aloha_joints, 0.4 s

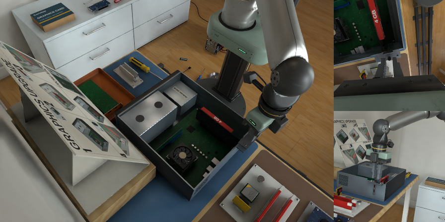R joints -20 47 32 73 -25 67 -28, 532 391 123, 0 0 -100, -99 15 0, 16. Torso joints 470. Camera 961 449 693, -44 -39 -81, -71 70 5
[-0.356, 0.821, 0.555, 1.269, -0.432, 1.167, -0.481, 0.15, 0.470]

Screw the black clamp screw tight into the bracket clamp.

[-0.309, 0.862, 0.641, 1.282, -0.517, 1.161, -0.916, 0.15, 0.470]
